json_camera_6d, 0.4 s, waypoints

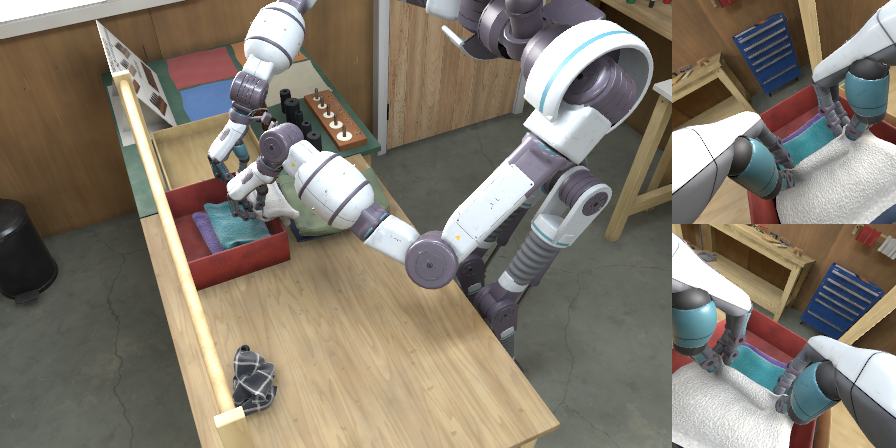R -274 -124 1669, 20 73 65, -87 44 -23, 0, tips 20 45 153, 32 64 155, 6 65 155. L -217 -39 1583, 12 58 80, 94 -33 10, 1, tips 24 -45 154, 33 -66 156, 6 -67 152. Base. Camera 1221, -4 -71 -71
{"right": {"position": [-0.274, -0.124, 1.669], "rotation": [0.453, 0.518, -0.726, -0.869, 0.438, -0.230], "gripper": 0.000, "thumb": [0.020, 0.045, 0.153], "index": [0.032, 0.064, 0.155], "middle": [0.006, 0.065, 0.155]}, "left": {"position": [-0.217, -0.039, 1.583], "rotation": [-0.321, -0.745, 0.585, 0.940, -0.326, 0.100], "gripper": 0.001, "thumb": [0.024, -0.045, 0.154], "index": [0.033, -0.066, 0.156], "middle": [0.006, -0.067, 0.152]}, "base": [0.000, 0.000, 0.000]}

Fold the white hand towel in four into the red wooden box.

{"right": {"position": [-0.275, -0.122, 1.671], "rotation": [0.451, 0.519, -0.726, -0.870, 0.437, -0.229], "gripper": 0.000, "thumb": [0.025, 0.073, 0.142], "index": [0.029, 0.048, 0.146], "middle": [0.006, 0.056, 0.150]}, "left": {"position": [-0.219, -0.038, 1.585], "rotation": [-0.321, -0.749, 0.580, 0.941, -0.324, 0.101], "gripper": 0.000, "thumb": [0.024, -0.072, 0.143], "index": [0.029, -0.047, 0.148], "middle": [0.007, -0.063, 0.150]}, "base": [0.000, 0.000, 0.001]}
